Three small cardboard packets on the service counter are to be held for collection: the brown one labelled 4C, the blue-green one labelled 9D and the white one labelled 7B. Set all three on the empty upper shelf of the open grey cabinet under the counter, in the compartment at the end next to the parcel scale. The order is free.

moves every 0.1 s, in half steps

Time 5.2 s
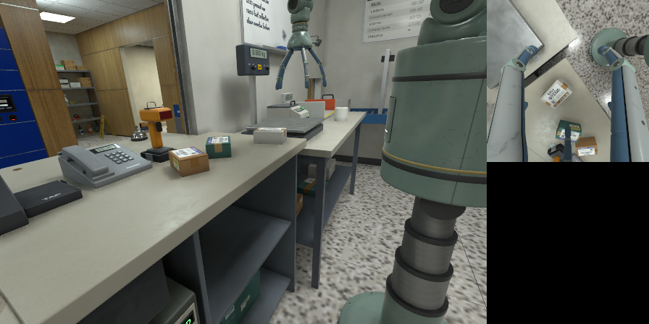C518 R557503500500600500446500416183t500400692i595469692m559581692r441581692l405469692e582391468

Rt500502500i498501500m499498500r501498500
Rt500499499i495501501m497496501r503496501
Rt500500499i483505505m492489504r508489504
Rt500501499i483505505m492488504r508488504
Rt500502500i483505504m493491502r507491502
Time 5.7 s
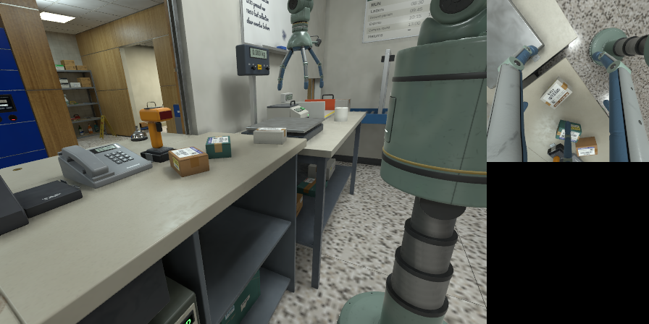C518 R557503500500600500446500416170t500401691i580474696m551570695r449570695l405469692e582391468

Rt500503501i483505503m496494501r504494501
Rt500505501i483506502m497495500r503495500
Rt500506501i483506502m497495500r503495500
Rt500504500i483506501m497496500r503496500
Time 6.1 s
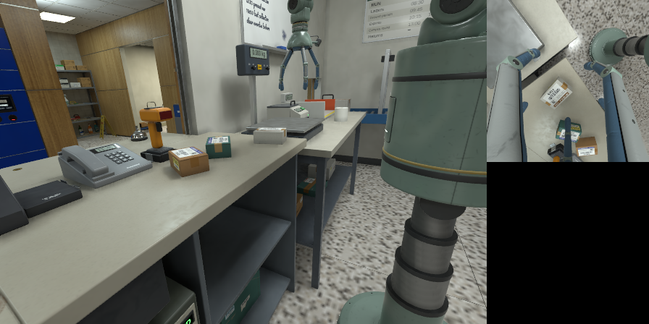C518 R557503500500600500446500416153t500407692i558481699m545563696r455563696l405469692e582391468

Rt500502500i483505500m497496500r503496500
Ri483505499m497496499r503496499
Ri483505498m497496499r503496499
Rt500498500i483505498m497496499r503496499
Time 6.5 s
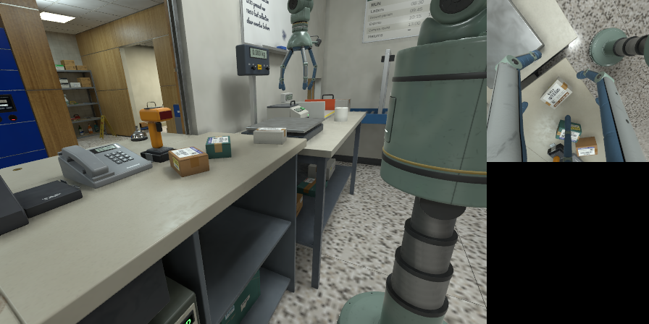C518 R557503500500600500446500416142t500409692i536488698m541557695r459557695l405469692e582391468

Rt500497500i484505497m497495499r503495499
R496502499t500497500
R486508498501502504500t500497499i490503497m498497499r502497499
R470516498504502509500t500496499i490503497m498497499r502497499
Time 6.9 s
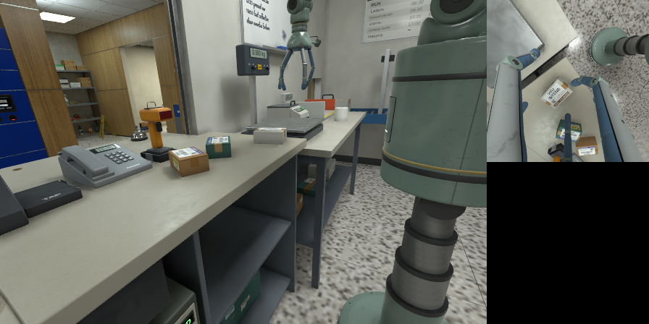C518 R556503500499600500446500416137t500405691i519494695m538552694r462552694l405469692e581391468

R454526495506504514500i490503497m498497499r502497499
R437536495509506519500t500498500i490503496m498497499r502497499
R422544497513510527500t500498500i490503496m498497499r502497499
R414550494516512532500i490503496m498497499r502497499
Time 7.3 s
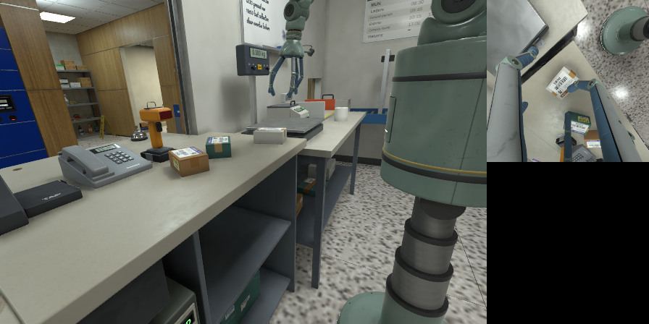C518 R542510500486599507442497418132t500401691i505498690m535548692r465548692l405469692e578396467

R413554492517514534500i490503496m498497499r502497499
R415552492519516535500t500499500i491503496
R420550490520516533500i491503495
R420546490520516531500i491503495
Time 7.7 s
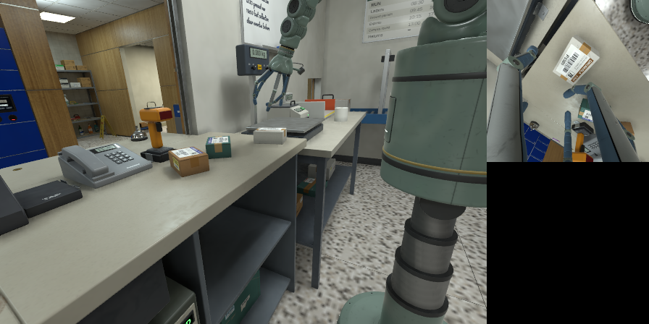C518 R523521499466591522435494424129t500399691i493502685m533545691r467545691l405469692e572405464

R422546488522518531500i491503495
R423544486523520529500i491503494
R425544479523522527500i491503494e422574445
R421540471524522524500i492503494e409578424
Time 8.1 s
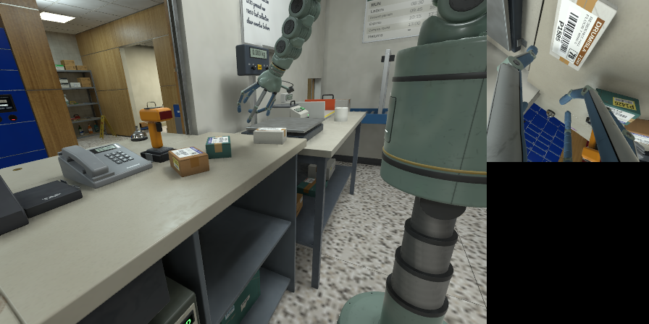C518 R505530497453579540426491433129t500399691i481506677m533545691r467545691l405469692e558419456

R417534464526526520500i492503494e398576396
R414528451523528515500i493502494
R414516436518530509500i495502495
R419508425513530504500i497501496
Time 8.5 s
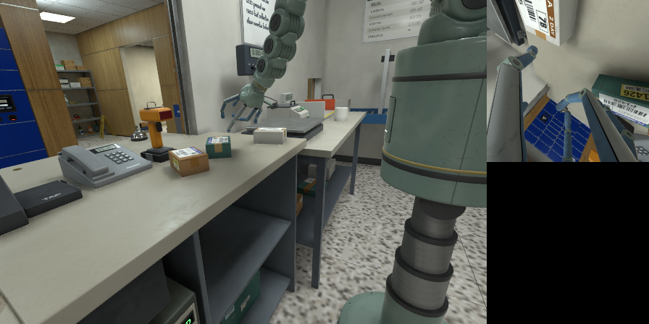C518 R490535490455567558417491445129t500399691i472509670m533545691r467545691l405469692e537433432

R425500414507528498500i498501496
R431496408500526492500i498501497
R442494413494522490500i498501497
R455498423491520489500i498501497
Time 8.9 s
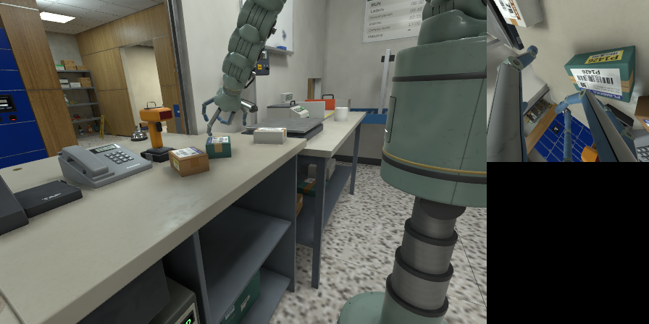C518 R474534471472568568407496465129t500399691i469510665m533545691r467545691l405469692e524437410

R467500441492516491500i499500497
R474508451491510493500i499500497
R485514467495506496500i499500497
R491514481499502498500i499500497
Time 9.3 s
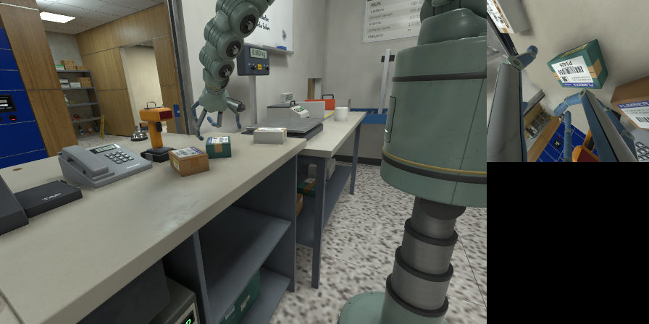C518 R470536461482573566404500473129t500399691i467511661m533545691r467545691l405469692e519441400

R496510493i499500497
Ri499500497
Ri499500496
R500500500i499500496
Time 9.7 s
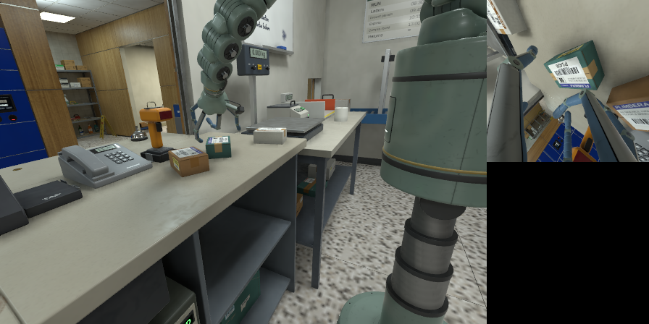C518 R469537460482573566404500473129t500399691i466511656m533545691r467545691l405469692e519442399

Ri499500496
R499502502498498499500i498501496
R500506506498492499500i498501496
R502508509500486500500i499500496
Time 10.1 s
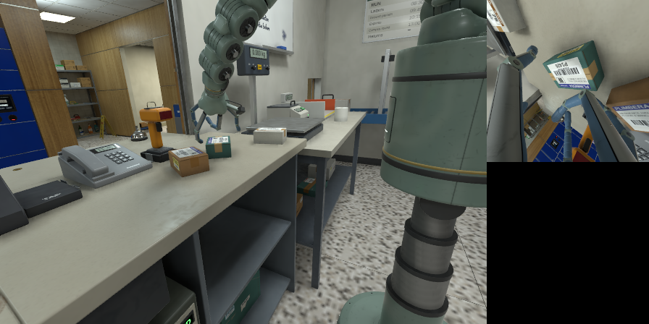C518 R469538460479573565405500470129t500399691i463512650m533545691r467545691l405469692e519442400

R502508507500488500500i499500497
R501510502498492499500i499500497
R499510502498494501500i499500497
R499510502499496502500i500500497
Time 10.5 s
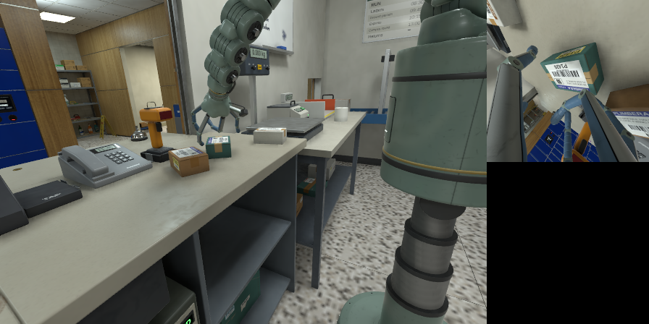C518 R469540461475574563407500464129t500399691i462512646m533545691r467545691l405469692e521442403

R499510502i500500497
R500510500500498500500i500500497
R500510500i499500496
R500510500i499500496
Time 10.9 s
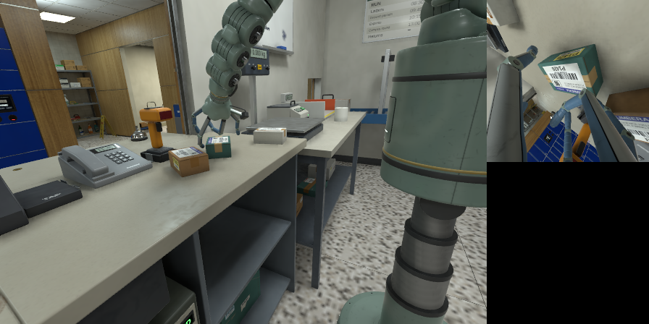C518 R469542461475573563407500463129t500399691i462512641m533545691r467545691l405469692e521443403

R500512500i499500496
R500512500i500500497
R500512500i500500497
R500512500i500500497
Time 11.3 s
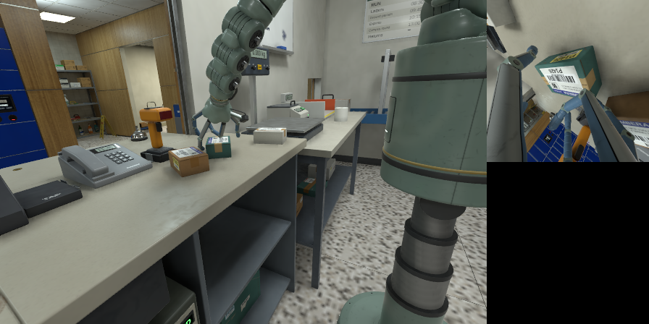C518 R469545461475573563407500463129t500399691i462513637m533545691r467545691l405469692e520445403

R500512500500498500500i500500496
R502512501i500500496
R502512501i500500496
R500510500i500500496
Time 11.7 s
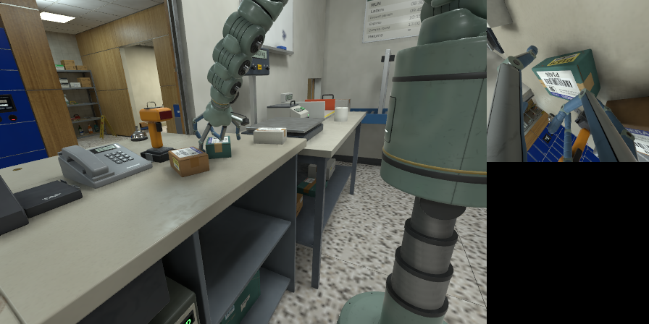C518 R469547461474573563407500462129t500399691i461513631m533545691r467545691l405469692e520448403

R498510499i500500496
R498510499i500500496
R498512499i500500496
R500512500i500500497
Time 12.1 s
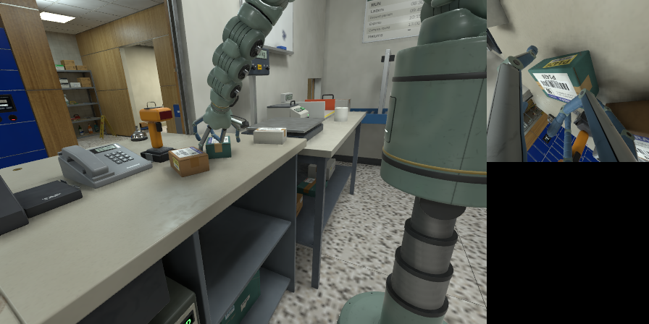C518 R469549461474573563407500462129t500399691i461513627m533545691r467545691l405469692e520450403

R500512500i500500497
R500508500i500500497
Ri500500497
R502502501i501500497
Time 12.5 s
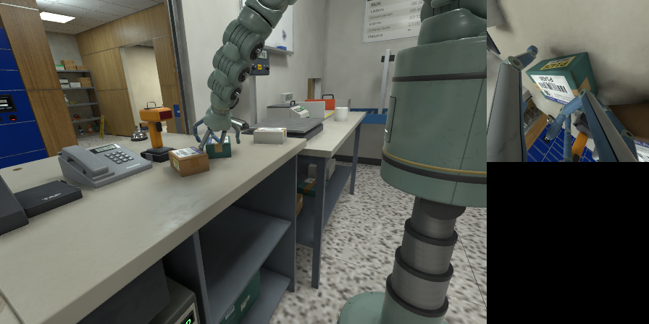C518 R469551461474573563407500462129t500399691i462512622m533545691r467545691l405469692e519451403

Ri501500497
Ri501500497
Rt500504500i500500496m495493500r505493500
Rt500514504i500500496m497495501r503495501
Rt500514504m497496502r503496502
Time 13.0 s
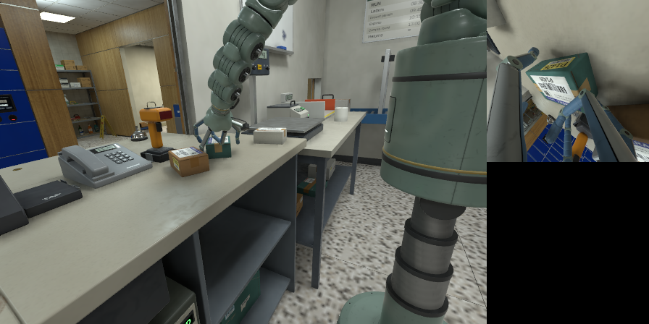C518 R469551461474573563407500462117t500406692i462512617m529540692r471540692l405469692e520451403

Rt500514503m497496502r503496502
Rt500514503m496495501r504495501
Rt500514502m495494500r504494500
Rt500514502m495493500r505494500
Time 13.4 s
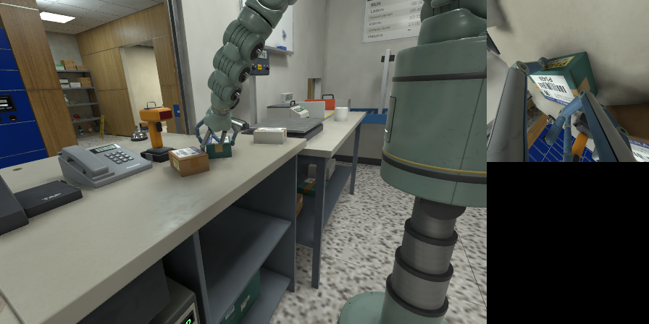C518 R469551461474573563407500462097t500425697i462512616m526536694r475535693l405469692e520451403

Rt500515501m495493499r504494500
Rt500515501m494492499r504494500
Rt500515501m494492499r504494500
Rt500515501r504494500
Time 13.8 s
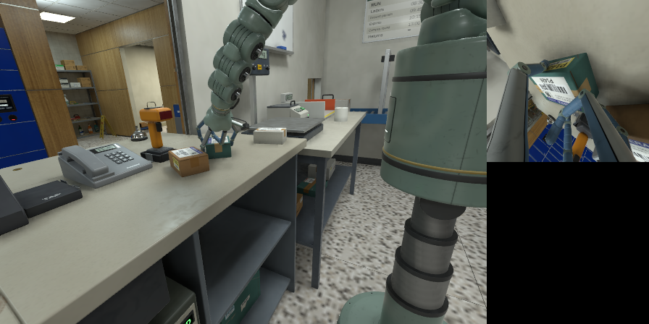C518 R469551461474573563407499462088t500430697i462512616m527537694r480528694l405469692e520451403

Rt500515501r505493499
Rt500516501
hold
R501494498
R505480495
R517466490502502499500
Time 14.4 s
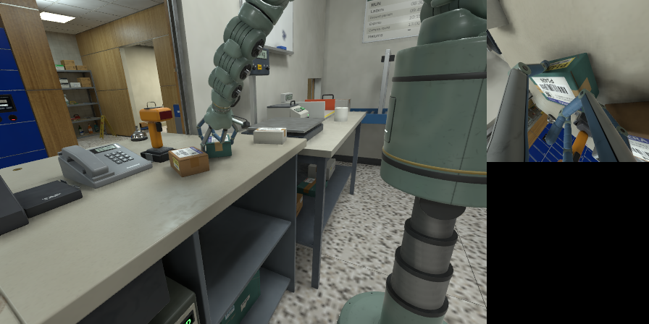C518 R470549461474573563407500462088t500430697i462512616m527537694r480528694l405469692e520449403

R534456483
R552454471503502497500
R577460464505504495500
R589468457506504493500
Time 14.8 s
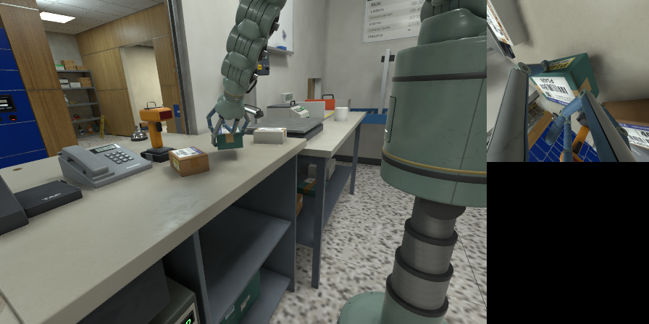C518 R483540454476572565407502463088t500430697i462512616m527537694r480528694l405469692e524438399

R595478452506504493500
R597488451506504493500
R595494450506504493500
R595500450506504493500
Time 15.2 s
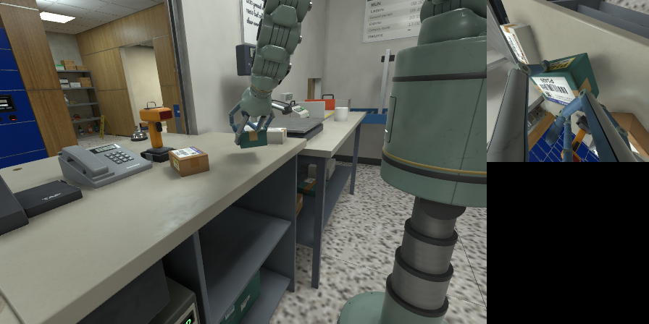C518 R503538443479570568407506464088t500430697i462512616m527537694r480528694l405469692e531432388

R597504451507504491500
R596508448508502494500
R594514448508502494500
R594520448506500493500
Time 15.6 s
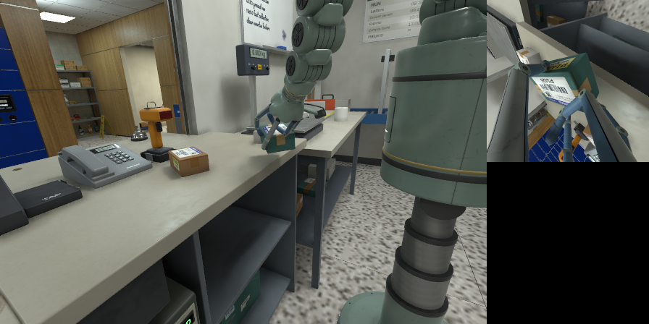C518 R523540433481568571407511465088t500430697i462512616m527537694r480528694l405469692e538434373

R592526447505498495500
R585532451505498495500
R572536458505496495500
R553536467503496497500
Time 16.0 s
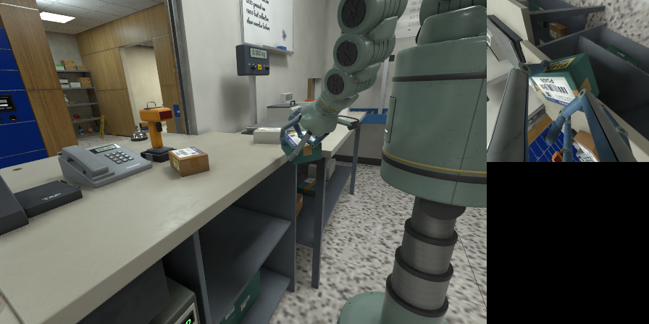C518 R540547423480565573409515462088t500430697i462512616m527537694r480528694l405469692e547444355

R536530475501496498500
R523522484500496500500e508524486
hold
hold
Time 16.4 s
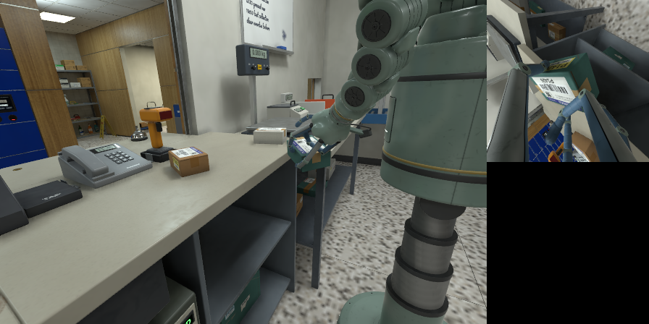C518 R544551421478565573409514460088t500430697i462512616m527537694r480528694l405469692e550450350

hold
hold
R500500500501500498500
R500504500
R500512500e501512496
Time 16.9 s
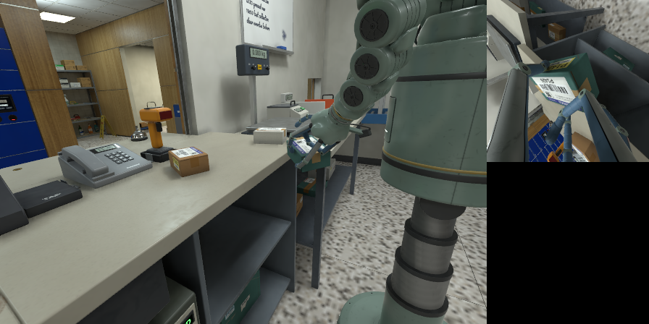C518 R544551421479565573410515460088t500430697i462512616m527537694r480528694l405469692e550450350

R500520500
R500528500e501526498
R500536500e500534500
R500546500e502544499
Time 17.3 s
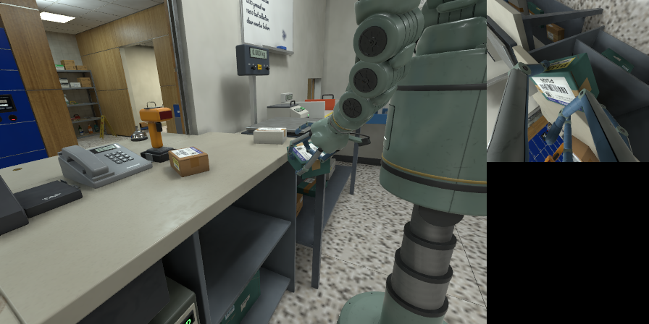C518 R544557421479565573410515460088t500430697i462512616m527537694r480528694l405469692e550456350

R500550500e500550500
R500558500e499558498
R500552500e498550499
R500546500e500546500
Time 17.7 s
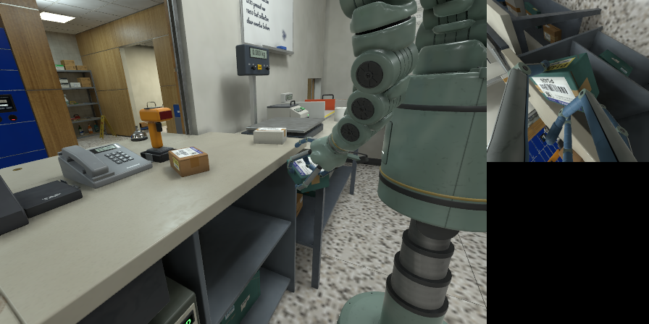C518 R544569421479565573410515460088t500430697i462512616m527537694r480528694l405469692e550468349

R500544500e500542500
R498546499e499548498
R498546499e499544498
R500546500e500546500
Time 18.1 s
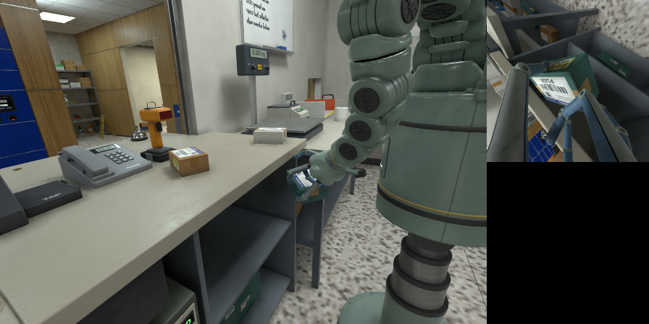C518 R544579421479565573410515460088t500430697i462512616m527537694r480528694l405469692e550478349

R500546500e499544502
R501542498e500540500
R501542498e500540500
R500544500e501544498
